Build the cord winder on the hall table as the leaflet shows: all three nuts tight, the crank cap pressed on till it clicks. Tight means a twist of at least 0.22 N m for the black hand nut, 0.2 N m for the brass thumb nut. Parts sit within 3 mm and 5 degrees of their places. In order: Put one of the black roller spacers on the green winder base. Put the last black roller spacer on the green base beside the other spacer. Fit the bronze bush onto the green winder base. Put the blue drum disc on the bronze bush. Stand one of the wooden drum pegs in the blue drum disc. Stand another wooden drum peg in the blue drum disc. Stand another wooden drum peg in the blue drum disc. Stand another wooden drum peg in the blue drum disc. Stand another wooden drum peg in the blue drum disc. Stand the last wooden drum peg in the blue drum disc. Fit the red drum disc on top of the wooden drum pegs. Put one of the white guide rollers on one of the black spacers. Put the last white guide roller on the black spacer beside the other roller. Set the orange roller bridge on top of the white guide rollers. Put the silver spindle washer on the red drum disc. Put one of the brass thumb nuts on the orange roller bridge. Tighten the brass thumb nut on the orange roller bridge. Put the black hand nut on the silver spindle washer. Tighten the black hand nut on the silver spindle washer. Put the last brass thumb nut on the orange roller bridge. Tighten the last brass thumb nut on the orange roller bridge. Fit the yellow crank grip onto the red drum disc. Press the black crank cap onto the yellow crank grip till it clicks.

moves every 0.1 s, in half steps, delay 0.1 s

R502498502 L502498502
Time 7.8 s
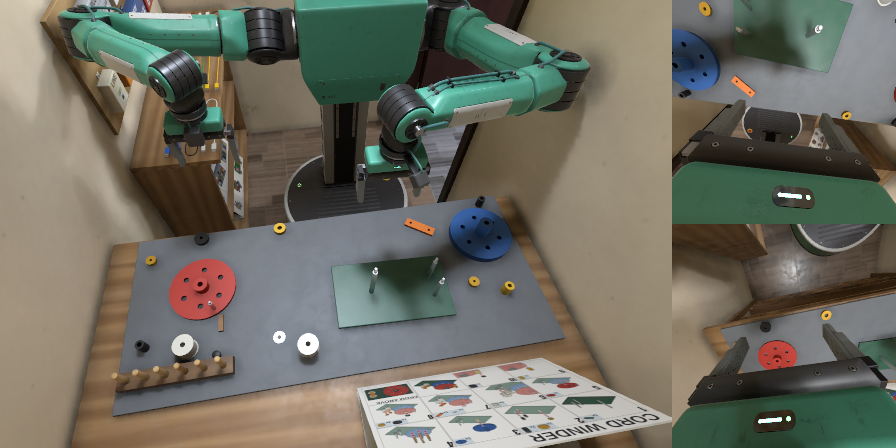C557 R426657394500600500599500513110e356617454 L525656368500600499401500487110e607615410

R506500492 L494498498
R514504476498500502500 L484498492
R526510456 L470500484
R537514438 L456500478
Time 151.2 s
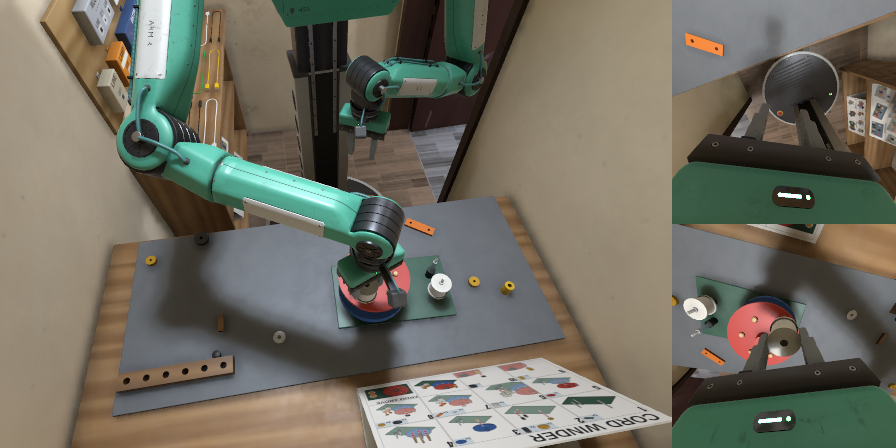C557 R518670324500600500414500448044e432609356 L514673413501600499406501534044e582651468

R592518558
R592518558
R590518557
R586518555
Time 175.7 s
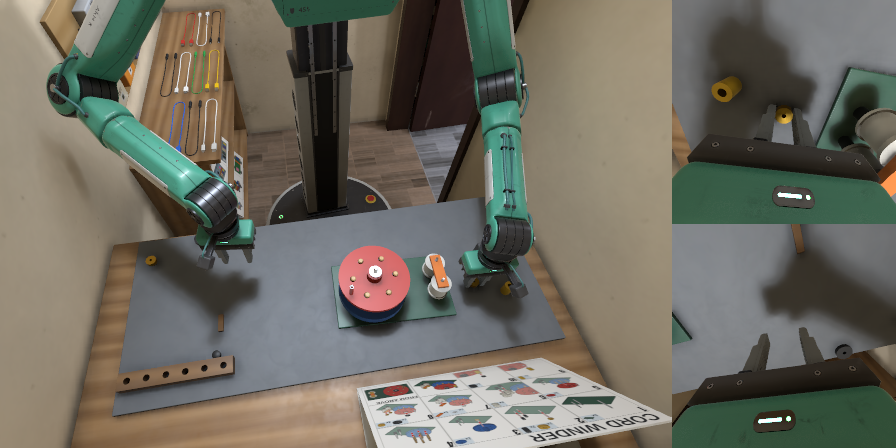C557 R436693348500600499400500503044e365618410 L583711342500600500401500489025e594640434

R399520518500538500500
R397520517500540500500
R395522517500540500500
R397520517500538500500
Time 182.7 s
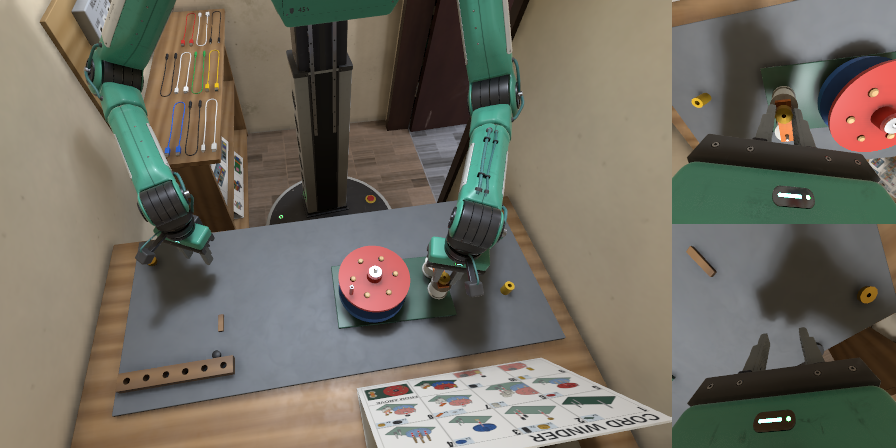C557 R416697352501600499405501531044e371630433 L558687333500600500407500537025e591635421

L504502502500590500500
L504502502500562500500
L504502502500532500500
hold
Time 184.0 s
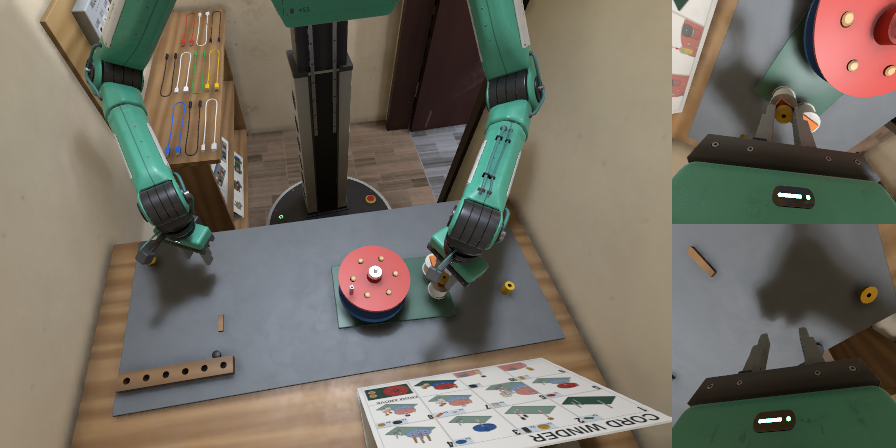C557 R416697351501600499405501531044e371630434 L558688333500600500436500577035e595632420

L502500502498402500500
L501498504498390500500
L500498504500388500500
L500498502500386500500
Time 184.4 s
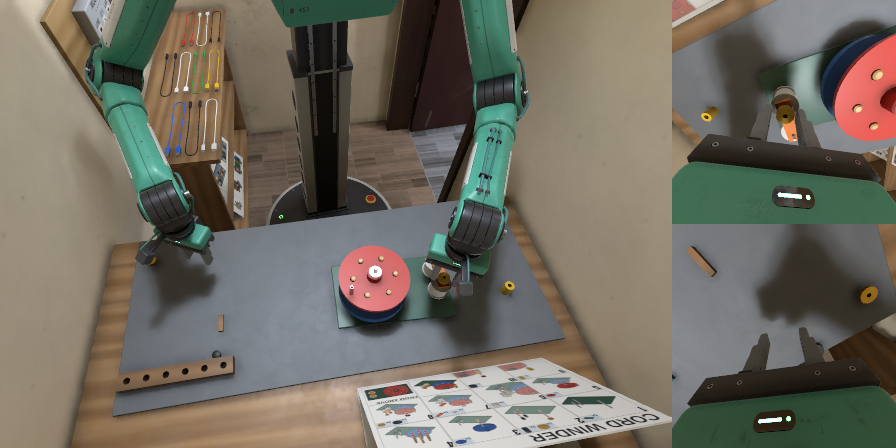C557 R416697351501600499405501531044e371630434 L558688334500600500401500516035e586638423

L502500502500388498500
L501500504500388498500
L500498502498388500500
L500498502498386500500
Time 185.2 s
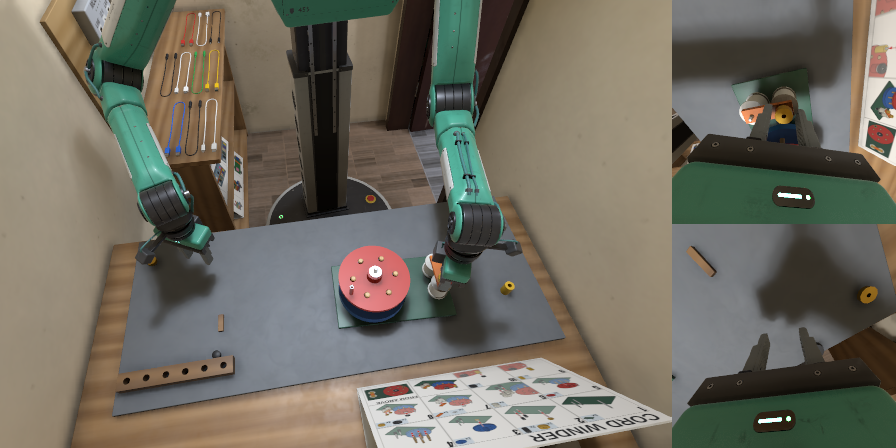C557 R416697351501600499405501531044e371630434 L558688334500600500493500400035e561644427

L500498502500442500487
L502498502498490498500
L502500502498534498500
L502500502500574500500
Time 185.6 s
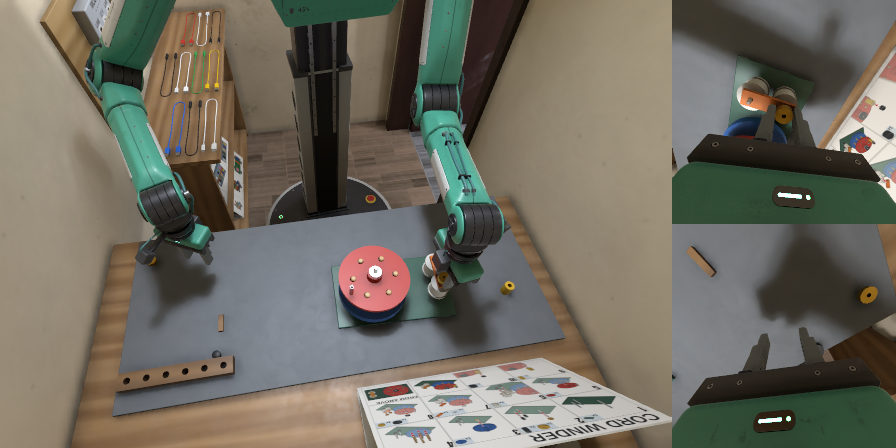C557 R416697351501600499405501531044e371630433 L558688334500600500521500402025e558644427

L502500502500600500496e563494494
L502500502500614500500
L502500502500616500500
L502500502500616500500
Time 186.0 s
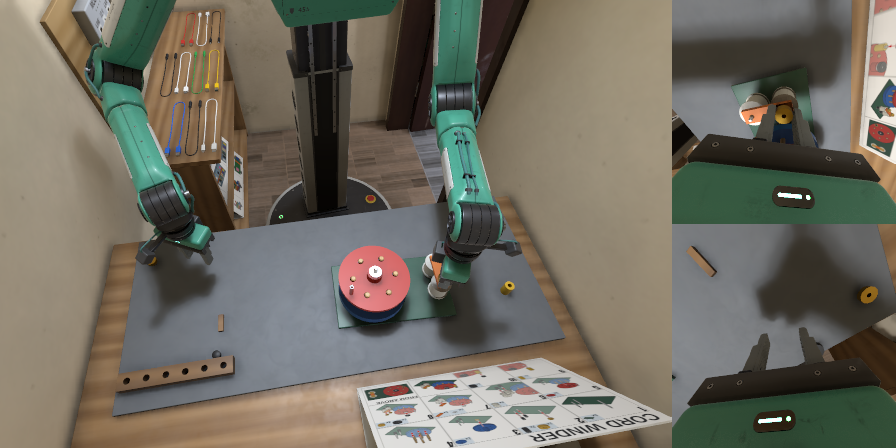C557 R416697351501600499405501531044e371630434 L558688334500600500452500412025e571643426

L502500502500616500500
L502500502500616500500
L501500504500614500500
L501500504500616500500
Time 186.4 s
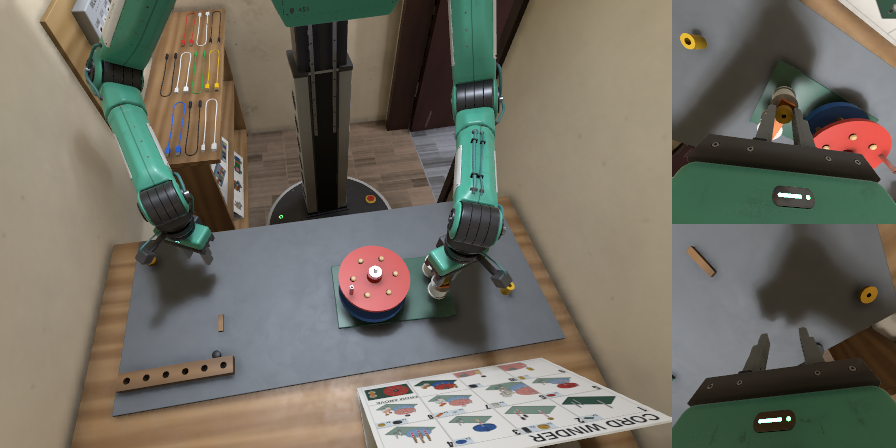C557 R416697351501600499405501531044e371630434 L558688334500600499403500477025e583639424

L501500504500614500500
L501500504500614500500
L503500504500612498500
L503500504500590498500
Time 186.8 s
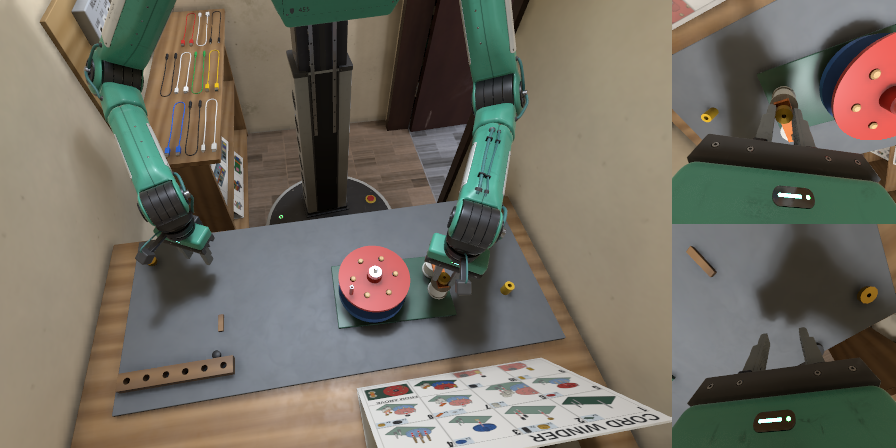C557 R416697351501600499405501531044e371630434 L558688333500600499417500555025e593634421

L503500504502562500500
L504500502502534500500
hold
hold
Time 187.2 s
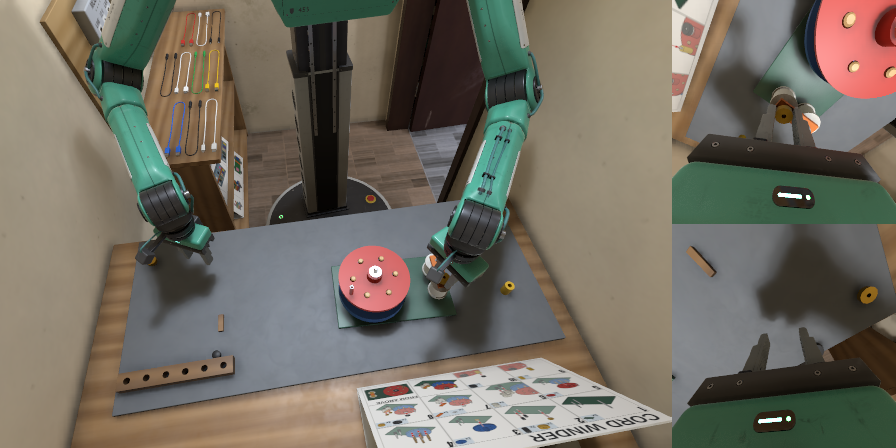C557 R416697351501600499405501531044e371630434 L558688333500600500444500583025e596631419

hold
L504500502500480500510
L504500502500456498500
L504500502500424498500
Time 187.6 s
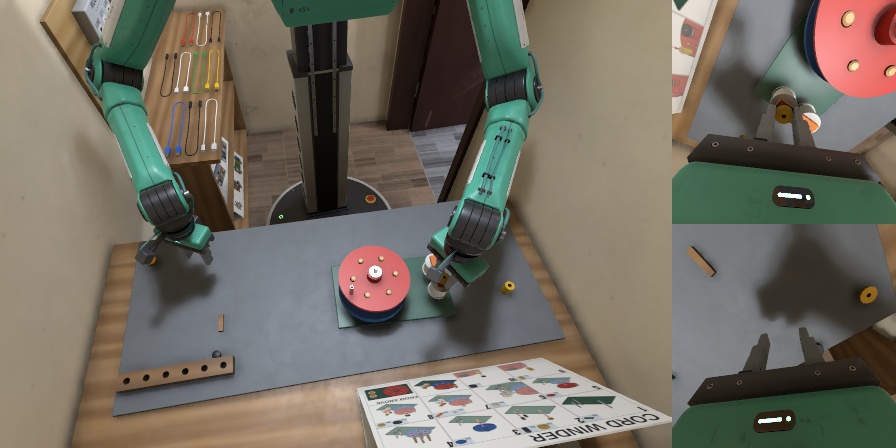C557 R416697351501600499405501531044e371630434 L558688333500600500436500577034e594632420

L500498504500400500500
L500498504500390500500
L500498502498388500500
L502498502498388500500
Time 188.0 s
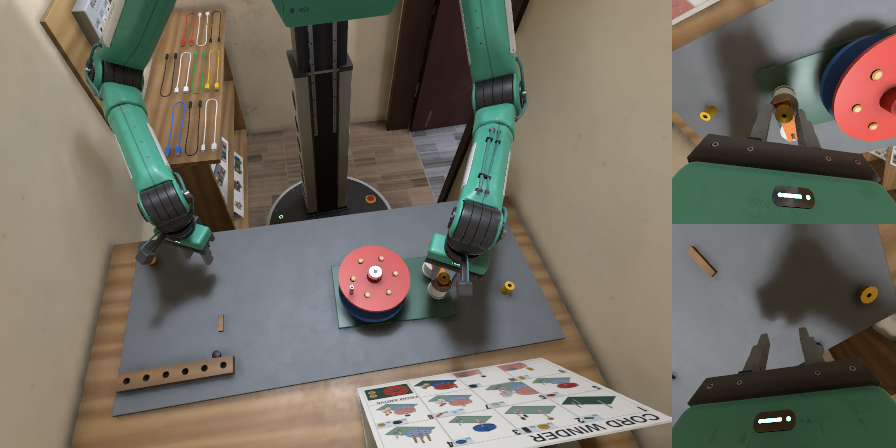C557 R416697351501600499405501531044e371630434 L558688334500600500401500516035e585638423

L502498502500386500500e453520508
L502500502500386500500
L502500502500386498500
L500498502500388498500
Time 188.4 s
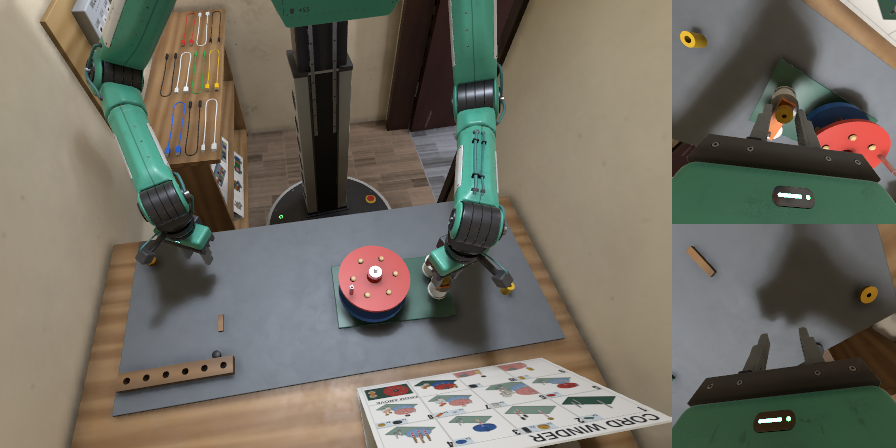C557 R416697351501600499405501531044e371630434 L558688334500600500422500437035e574642426

L500498502500388500500
L502498502498386500500
L502498502500392498500
L502498502500412498500e454500498
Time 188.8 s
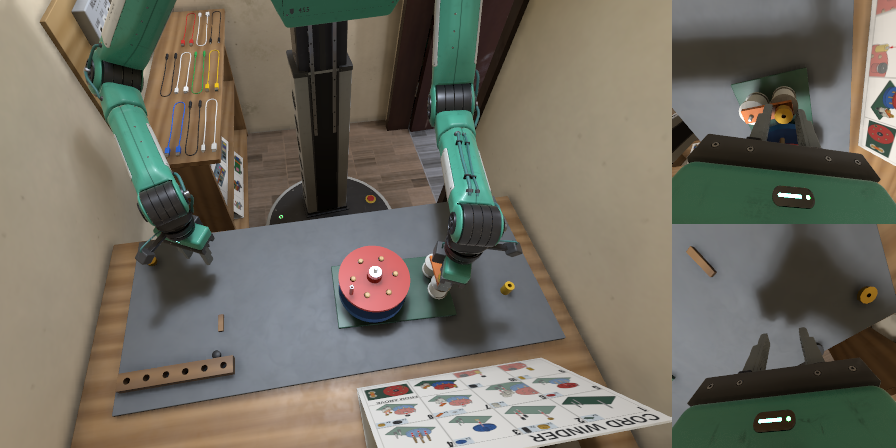C557 R416697351501600499405501531044e371630434 L558688334500600500493500400035e560644427

L502498502500444500487
L504500502498490500500
L500498502498532500500
L502498502500572500500
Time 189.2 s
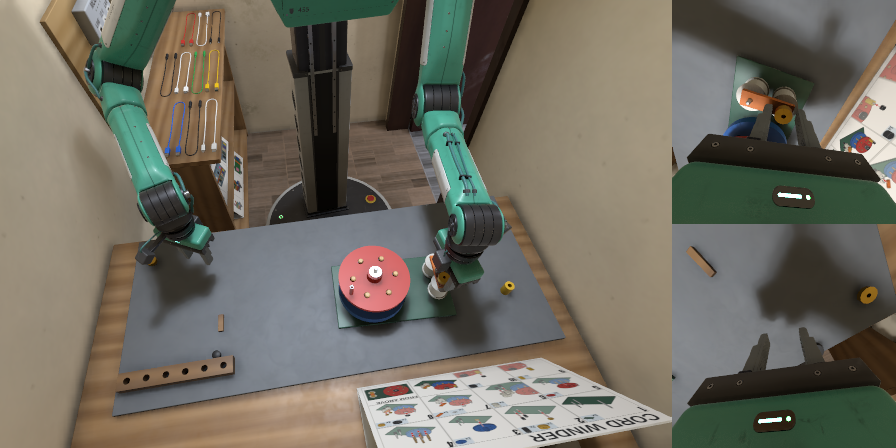C557 R416697351501600499405501531044e371630434 L558688334500600500521500402035e559644427

L502498502500600500500
L502500502500612500500
L502500502500614500500e570486489
L502500502500614500496
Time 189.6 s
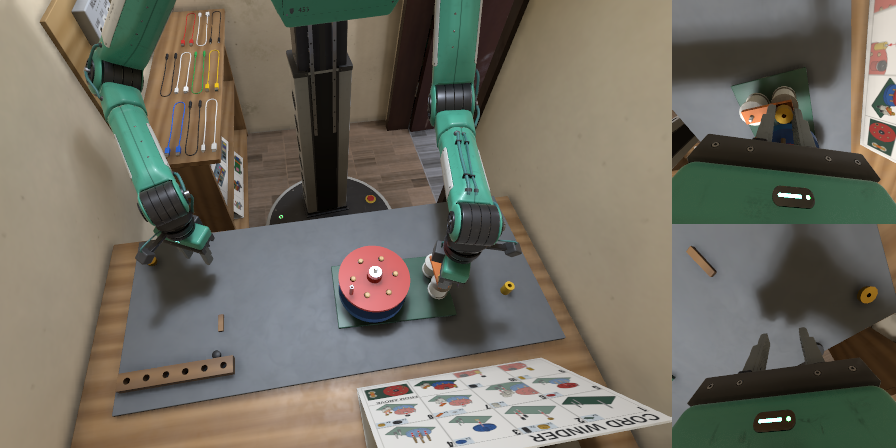C557 R416697351501600499405501531044e371630434 L558688334500600500452500412025e571643426

L502500502500614500500
L502500502500612500500
L502500502500614500500
L502500502500614500500
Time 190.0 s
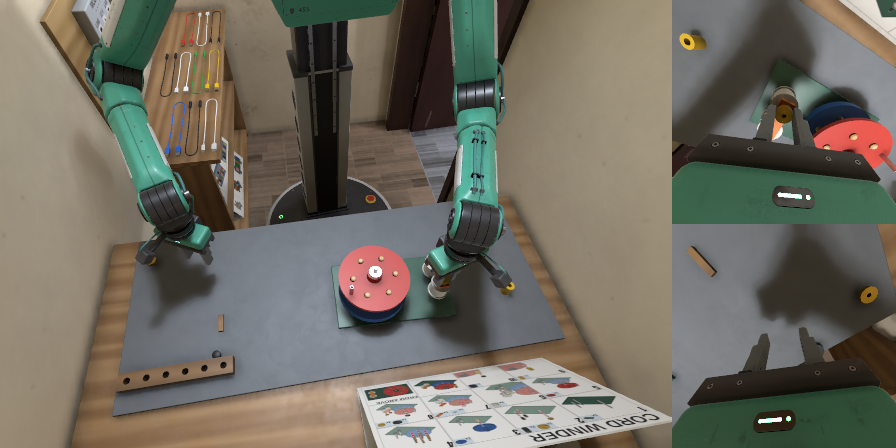C557 R416697351501600499405501531044e371630434 L558688334500600499403500476025e584639424

L502500502500614500500
L502500502500614500500
L502500502500610498500
L504500502500588498500
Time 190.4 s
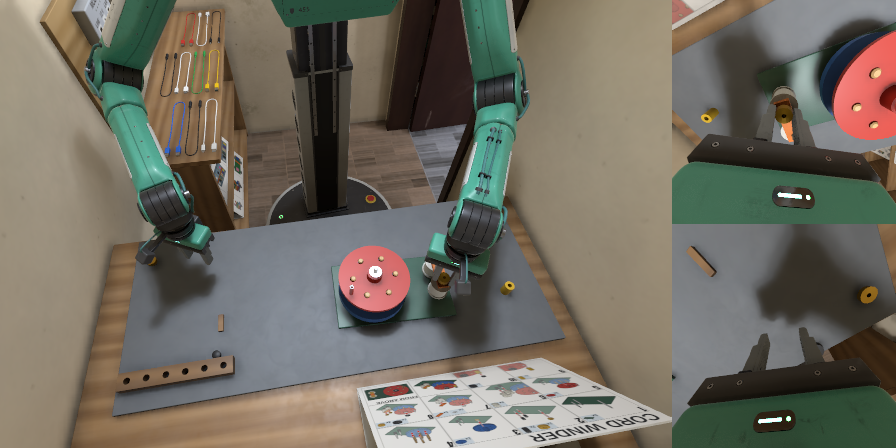C557 R416697351501600499405501531044e371630434 L558688334500600499417500556025e593633421

L504500502500564500500
L504500502500534500500
hold
hold
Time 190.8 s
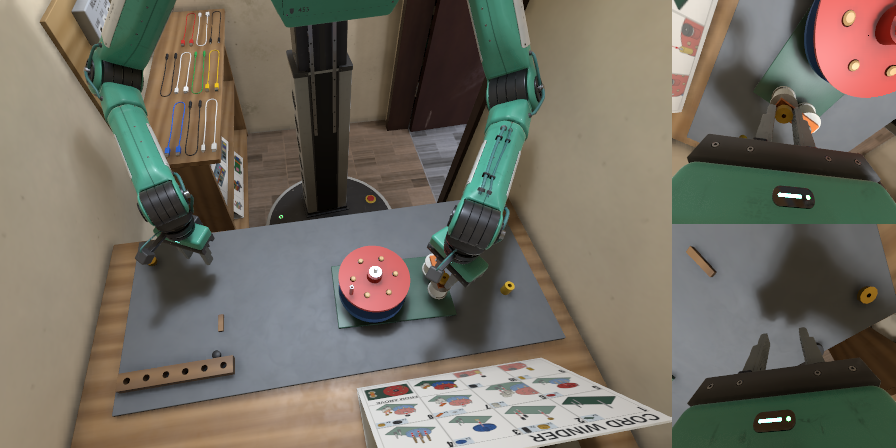C557 R416697351501600499405501531044e371630434 L558688334500600500445500583025e596631419

L504500502500478500510
L504500502500454500500
L502498502500424500500
L500498502500400500500
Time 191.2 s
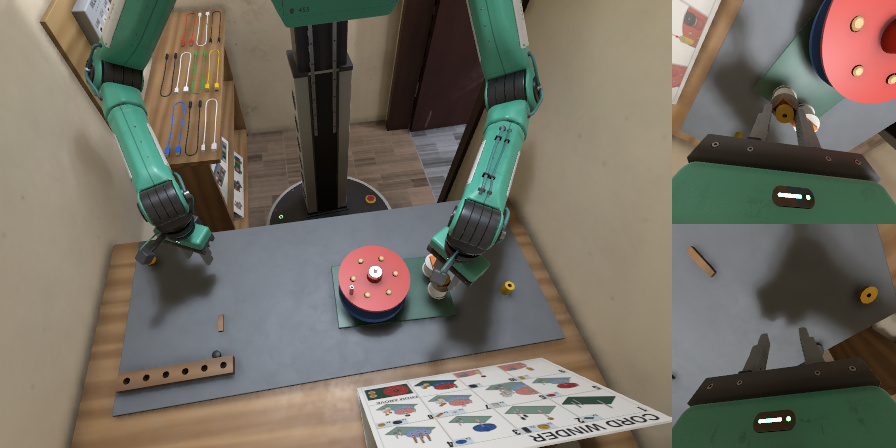C557 R416697351501600499405501531044e371630434 L558688334500600500428500569035e593633421

L500498502500388500500
L500498502500386500500
L500498502500388498500
L502498502500388498500
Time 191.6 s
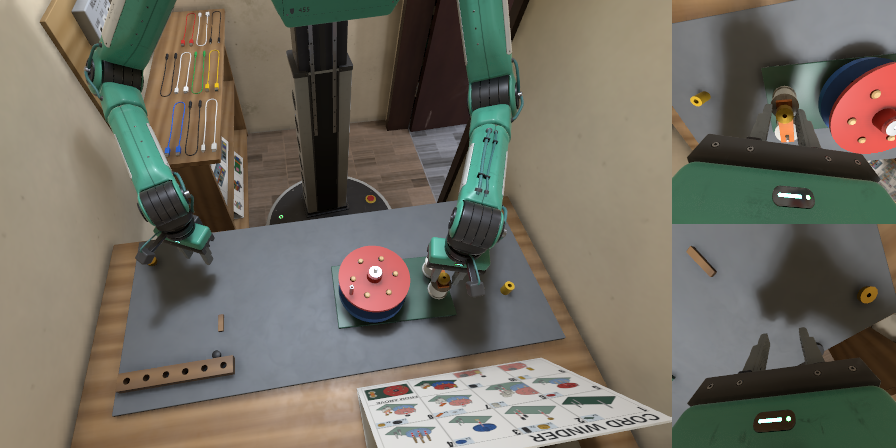C557 R416697351501600499405501531044e371630434 L558688334500600500400500495035e583639424

L502500502500388500500
L502498502498388500500
L500498502498386498500e445514505
L500498502500386498500
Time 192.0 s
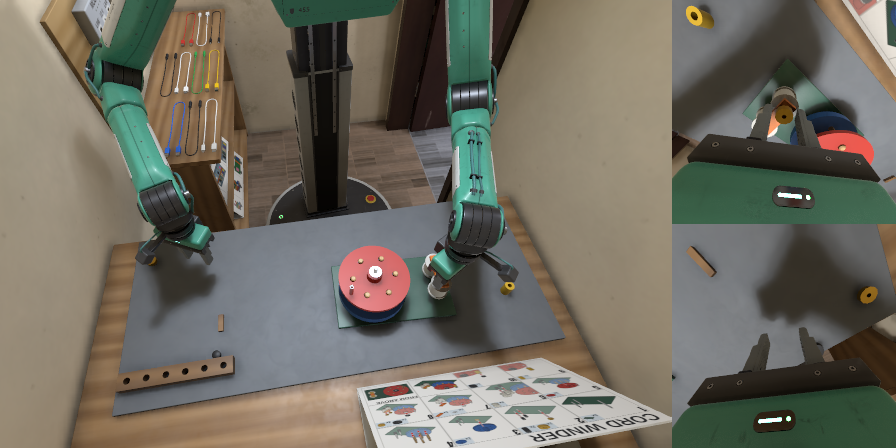C557 R416697351501600499405501531044e371630434 L558688334500600500436500423035e571643426

L502498502500388500500
L502500502500392500500
L502500502500414498500
L500498502498442498487
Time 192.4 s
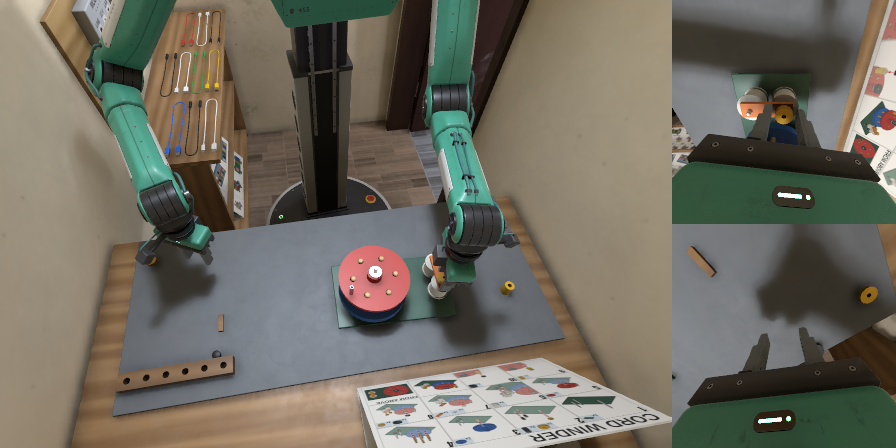C557 R416697351501600499405501531044e371630434 L558688334500600501511501401035e559644427

L502498502498488500500
L502498502500534500500
L502498502500574500500e551496496
L502498502500600500500
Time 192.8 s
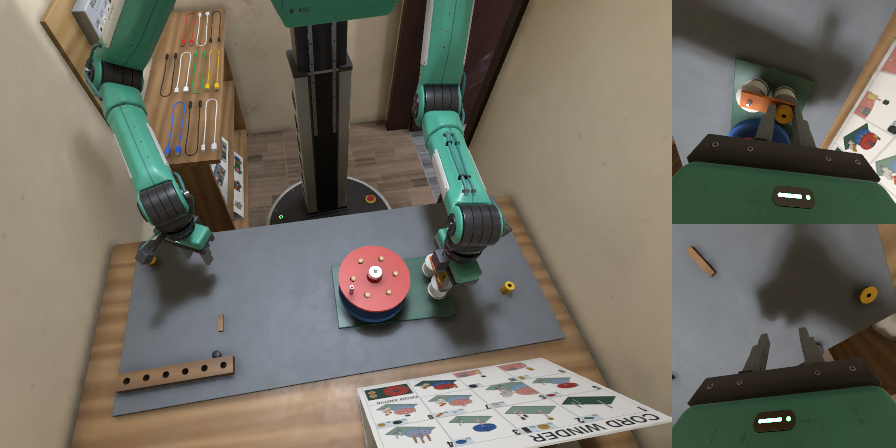C557 R416697351501600499405501531044e371630434 L558688334500600500509500400025e562644427

L502498502500612500496
L502498502500616500500
L502498502500618500500
L502498502500614500500
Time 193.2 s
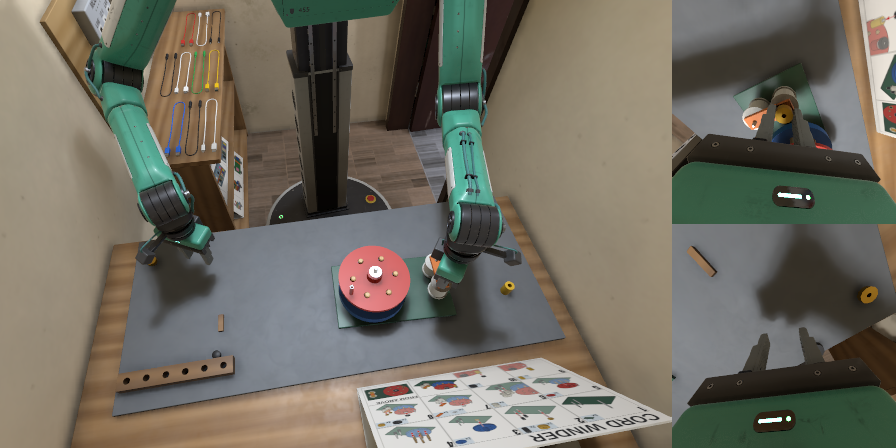C557 R416697351501600499405501531044e371630434 L558688334500600500435500424025e575642426

L502498502500616500500
L502498502500616500500
L502498502500614500500
L502498502500614500500
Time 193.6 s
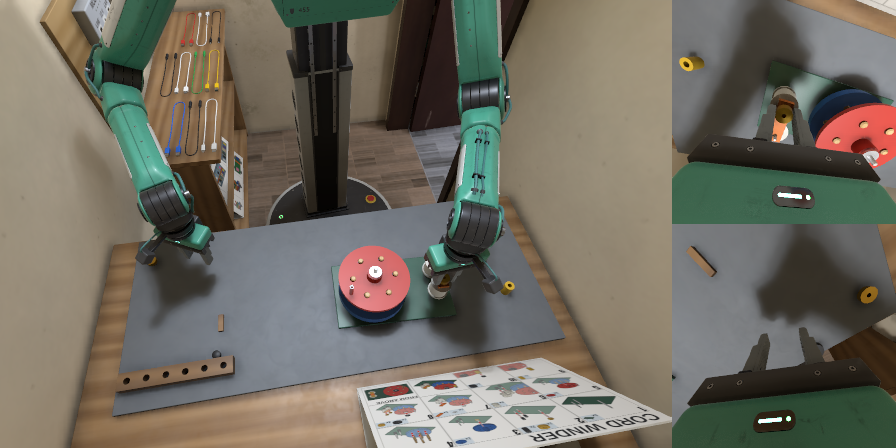C557 R416697351501600499405501531044e371630434 L558688334500600500400500497025e586638423

L502498502500614500500
L502498502500612500500
L502498502500590500500
L502498502500562500500
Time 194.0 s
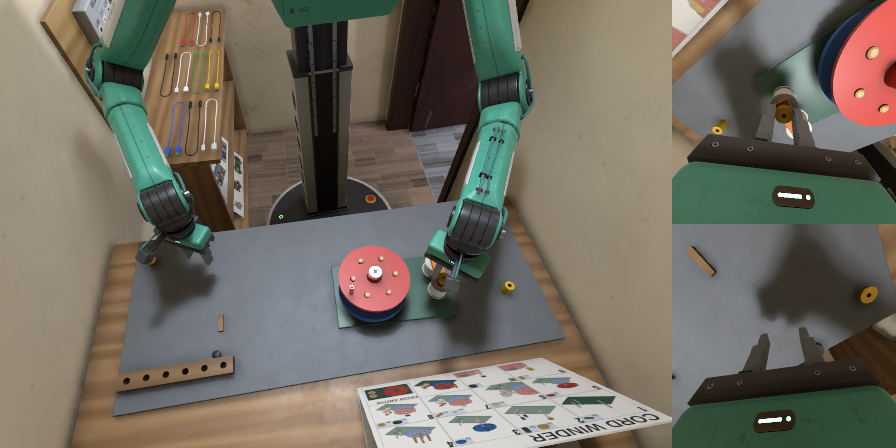C557 R416697351501600499405501531044e371630434 L558688334500600499429501570025e595632420

L502498502500532500500
hold
hold
L502498502500500500500
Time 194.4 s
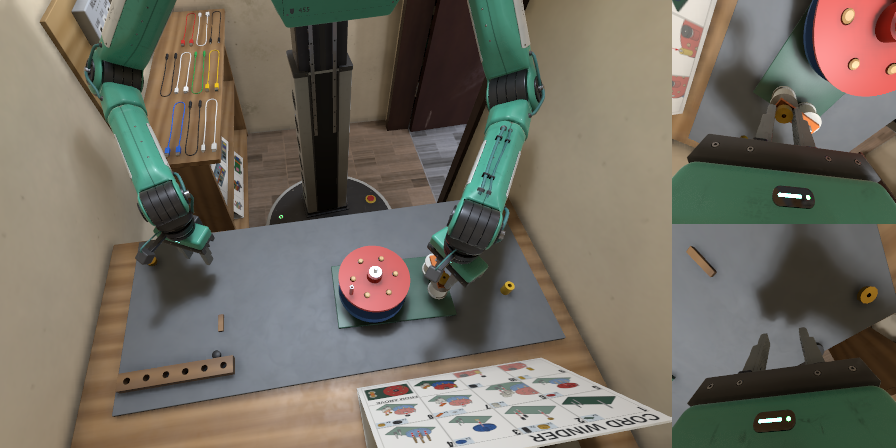C557 R416697351501600499405501531044e371630434 L558688334500600500444500583025e596631420

hold
L502498502500488500510
L502498502500468500500
L502498502500440500500
L502500502500414500500
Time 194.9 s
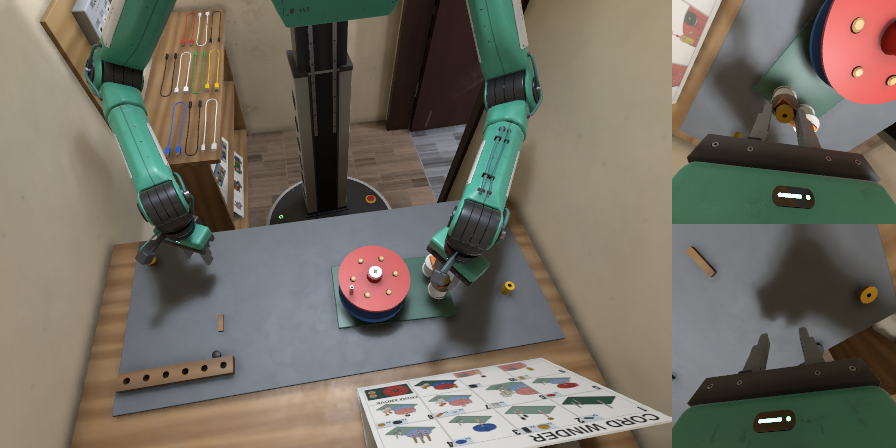C557 R416697351501600499405501531044e371630434 L558688334500600500427500568035e594633420

L500500502500394500500
L500498502500388500500e458522511
L502498502500386500500
L502498502500388498500
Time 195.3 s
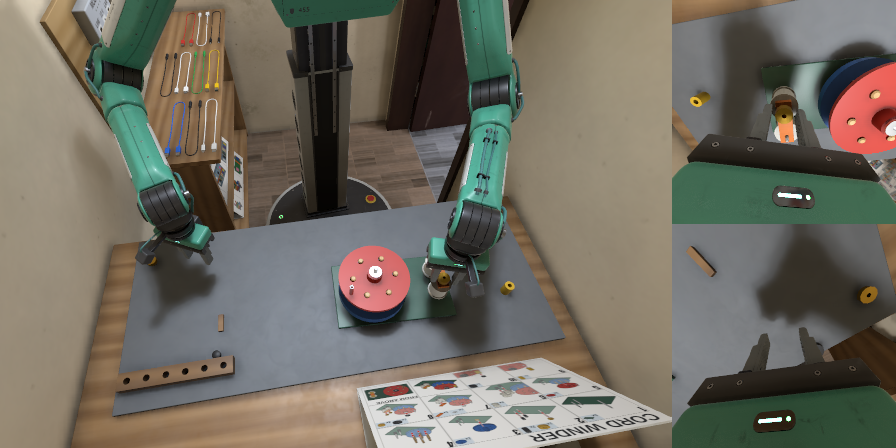C557 R416697351501600499405501531044e371630434 L558688334500600500400500495035e585638423

L502500502500388498500
L502498502498386500500
L501498504498388500500
L502498502500388500500
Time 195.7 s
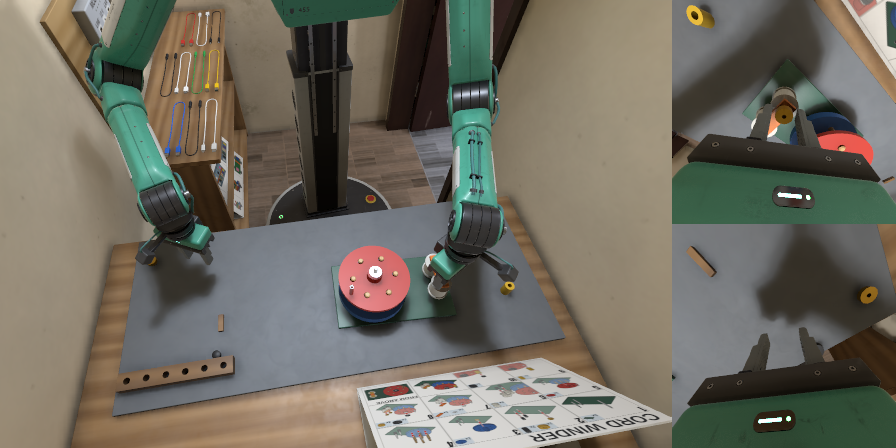C557 R416697351501600499405501531044e371630434 L558688334500600500437500423035e573643426

L500500502500388500500
L500498502500386498500e441506501
L500498504500402498500
L502498502500426498500
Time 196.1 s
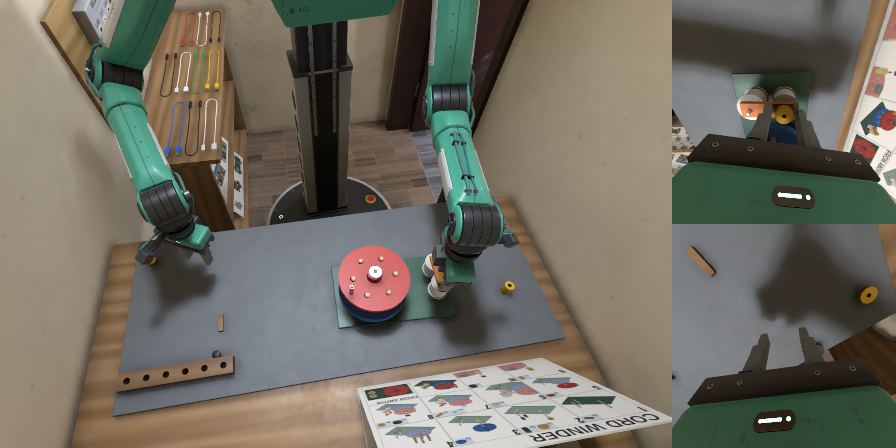C557 R416697351501600499405501531044e371630434 L558688334500600500510500401035e561644427

L502500502500464500487
L502498502498512500500
L502498502498556500500
L502498502500590500500
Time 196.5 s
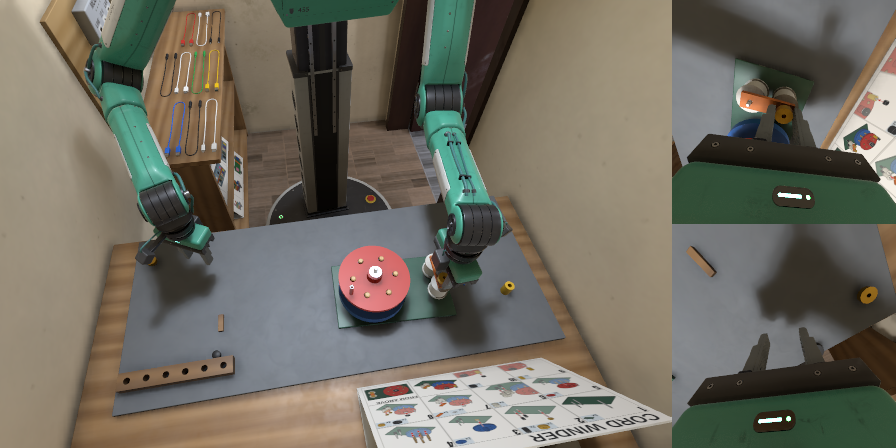C557 R416697351501600499405501531044e371630434 L558688334500600500509500400025e561644427

L502498502500608500500
L502498502500614500495
L502498502500616500500e568484488
L502498502500614500500
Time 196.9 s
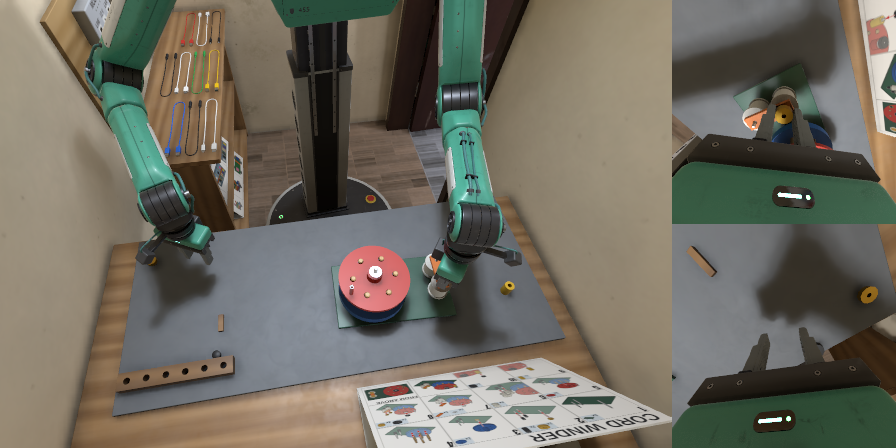C557 R416697351501600499405501531044e371630434 L558688334500600500435500424025e573642426

L502498502500614500500
L502498502500614500500
L502498502500616500500
L502498502500614500500
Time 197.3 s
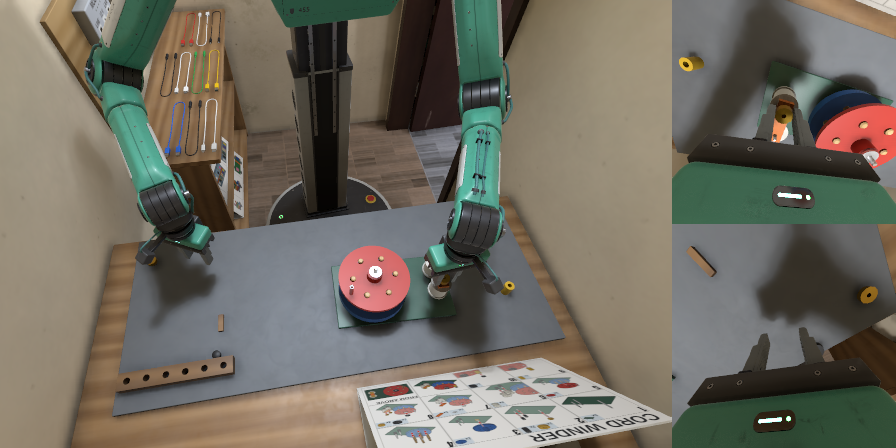C557 R416697351501600499405501531044e371630434 L558688334500600500400500497025e585638423

L502498502500614500500
L502498502500616500500
L504498502500600500500
L504498502500574500500
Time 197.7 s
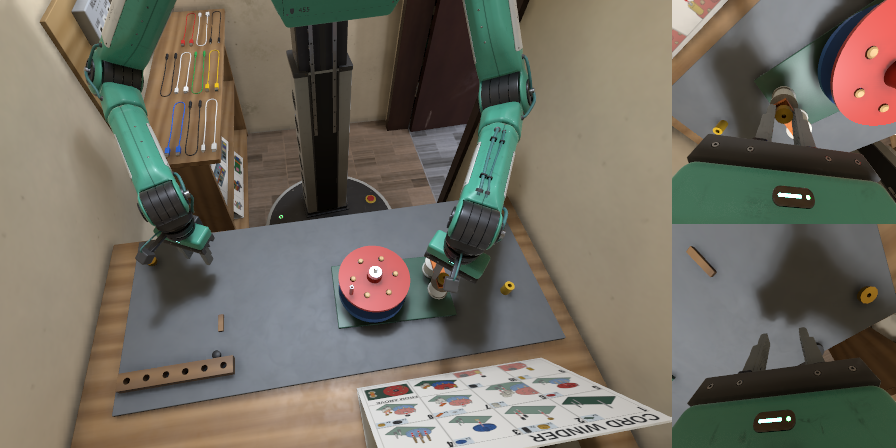C557 R416697351501600499405501531044e371630434 L558688333500600500428500570025e594633420

L504498502500546500500
L504498502500522500500
hold
hold
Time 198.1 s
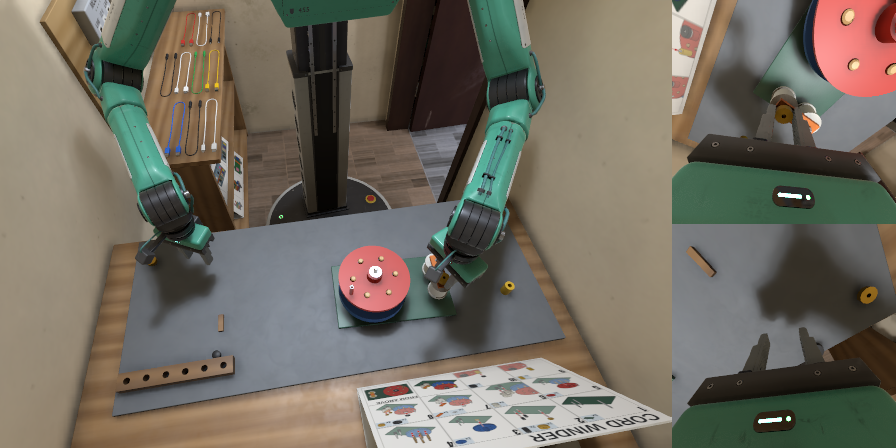C557 R416697351501600499405501531044e371630434 L558688333500600500445500583025e596631419

L504498502500478500510
L504498502500454500500
L502498502500424500500
L500500502500400500500
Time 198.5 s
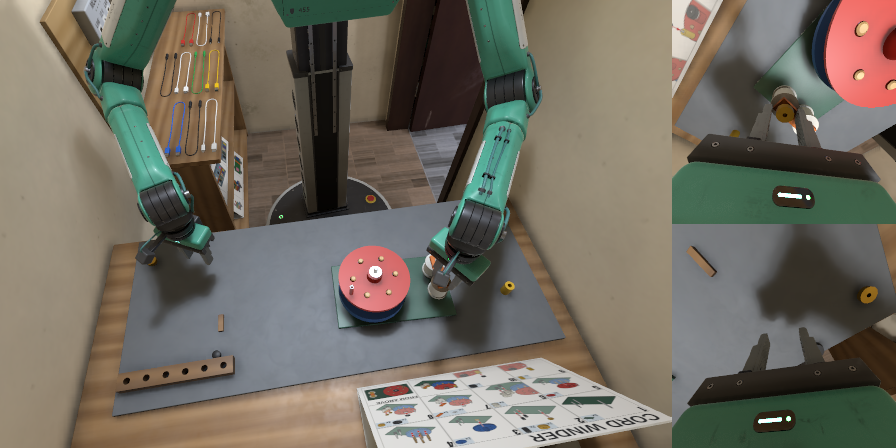C557 R416697352501600499405501531044e371630434 L558688334500600500422500562035e593633421

L500500502500390500500
L500498502500386500500
L500498502500386498500
L500498502500386498500e453520508
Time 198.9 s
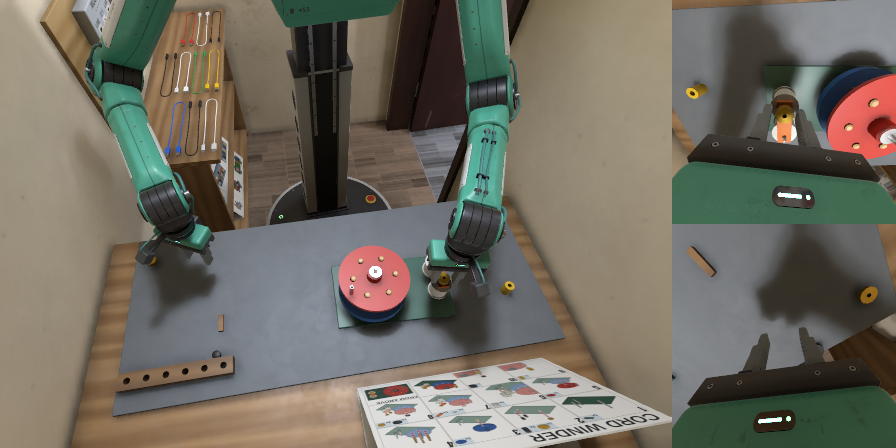C557 R416697351501600499405501531044e371630434 L558688334500600500401500485035e583639424

L502500502500386500500
L502498502498388500500
L501498504498388498500
L502498502500388498500
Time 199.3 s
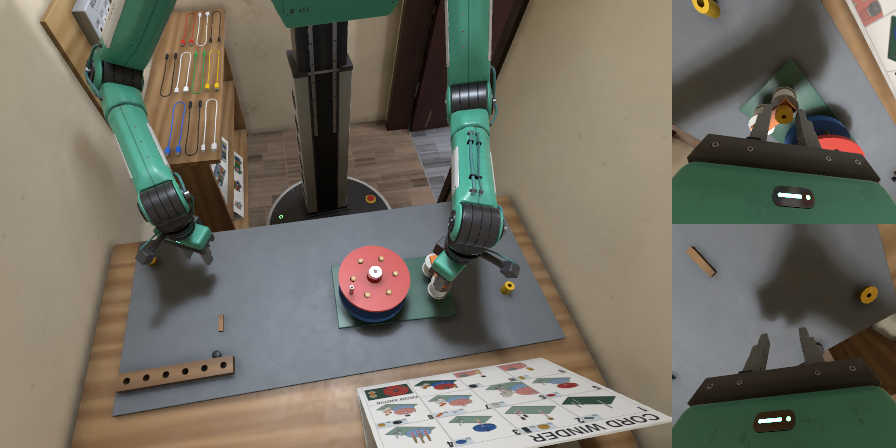C557 R416697351501600499405501531044e371630434 L558688334500600500445500416035e572643426

L500498502500388500500
L500498502500394500500
L500498502500412500500
L502498502498442498487e472498499
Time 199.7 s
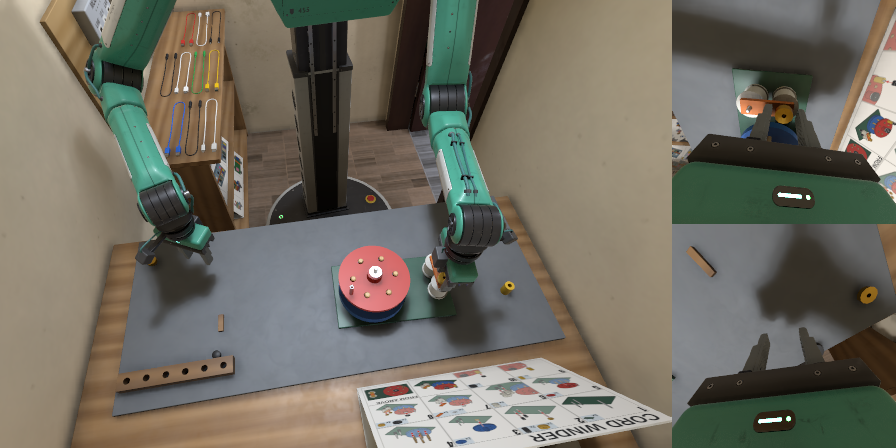C557 R416697351501600499405501531044e371630434 L558688334499600501517501401035e559644427

L502500502498490498500
L502500502500534500500
L502500502500574500500
L502500502500600500500
